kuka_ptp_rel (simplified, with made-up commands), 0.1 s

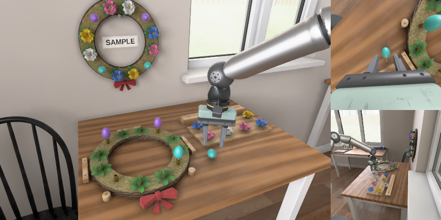R joints -28 40 -31 89 27 59 60, 602 87 61, -2 6 -100, 95 32 0, 42. Torso joints 410. Base. Camera 483 645 454, 42 -79 -45, -88 -47 0

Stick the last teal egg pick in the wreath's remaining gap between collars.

PTP_REL {A1 -0.41, A2 0.42, A3 -0.51, A4 0.13, A5 0.63, A6 -0.22, A7 -0.39}
